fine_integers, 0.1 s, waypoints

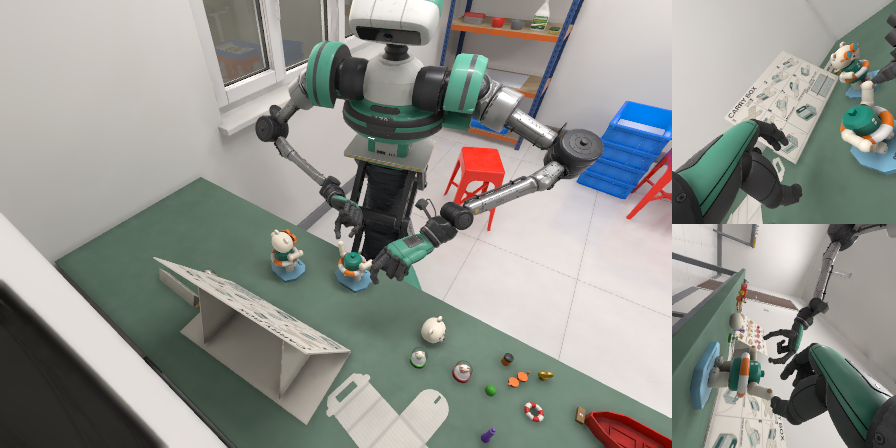R 358 -14 943, 96 16 -23, -4 90 44, 16, tips 15 25 124, 15 68 125, 6 43 73, -10 40 66, -22 40 59. L 475 150 963, 35 -17 -92, -62 69 -36, 60, tips 15 -9 124, 24 -84 125, 6 -84 125, -10 -40 66, -21 -39 60. Base. Camera 983 248 1619, -66 -31 -68, -40 92 -2
35772,-1430,94320,2800,17989,4478,1566,1485,2520,12414,1512,6834,12498,625,4340,7316,-978,4029,6601,-2194,3974,5879,47452,15050,96312,-10565,26427,-4257,5991,1491,-937,12396,2362,-8412,12544,585,-8444,12487,-979,-3984,6607,-2104,-3943,5993,0,0,0

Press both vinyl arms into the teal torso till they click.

35638,-1473,94428,2804,17981,4477,1566,1499,2434,12411,1499,6795,12490,624,4358,7401,-980,3977,6591,-2080,3872,5987,47470,15075,96347,-10567,26429,-4253,5994,1503,-951,12398,2358,-8438,12544,583,-8428,12484,-984,-3976,6597,-2171,-3953,5951,41,5,-1
